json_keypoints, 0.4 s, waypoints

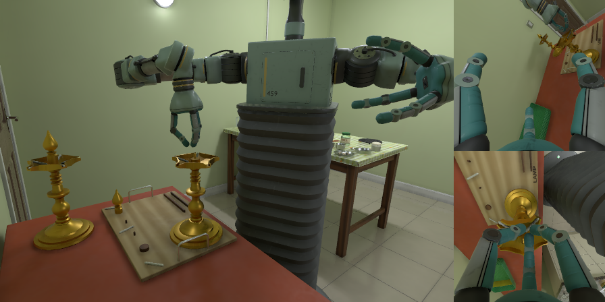R 331 -219 289, -4 11 -99, -43 89 12, 7, tips 0 -15 146, 9 5 147, -9 4 147. L 411 225 452, 25 -96 -10, -88 -18 -43, 142, tips 0 82 147, 71 -41 147, -71 -41 147. Base. Camera 974 185 459, -88 -40 -25, -41 91 1
{"right": {"points": [336.0, -232.7, 408.1, 336.5, -231.3, 287.3, 324.8, -207.0, 290.6], "thumb": [0.0, -15.2, 146.3], "index": [8.7, 4.6, 146.7], "middle": [-8.7, 4.4, 146.7]}, "left": {"points": [381.3, 341.0, 464.5, 339.6, 210.7, 417.1, 482.8, 240.2, 487.2], "thumb": [0.0, 82.0, 146.6], "index": [71.1, -41.0, 146.5], "middle": [-71.1, -41.0, 146.5]}, "base": [0.0, 0.0, 0.000]}

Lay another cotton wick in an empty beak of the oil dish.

{"right": {"points": [290.4, -362.2, 380.7, 292.7, -358.5, 260.0, 270.6, -342.2, 263.2], "thumb": [0.0, -15.4, 145.8], "index": [8.6, 4.5, 146.7], "middle": [-9.0, 4.5, 146.9]}, "left": {"points": [380.8, 339.6, 465.1, 339.1, 209.4, 417.3, 482.2, 238.8, 487.7]}, "base": [0.1, 0.1, 0.000]}
